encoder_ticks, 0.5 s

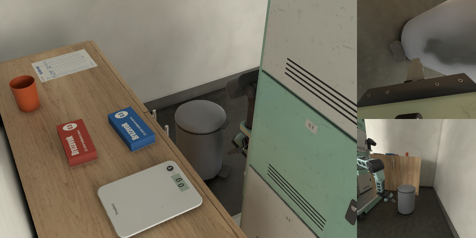R joints 29 88 16 117 -28 -48 49, 631 -91 187, 55 35 -76, 64 41 65, 0. Torso joints 272. Camera -548 799 1589, 69 -35 -63, -47 -88 -2
2376,3049,2226,3374,1734,1507,2610,0,272

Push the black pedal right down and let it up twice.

2360,3220,2229,3153,1690,1557,2633,0,273
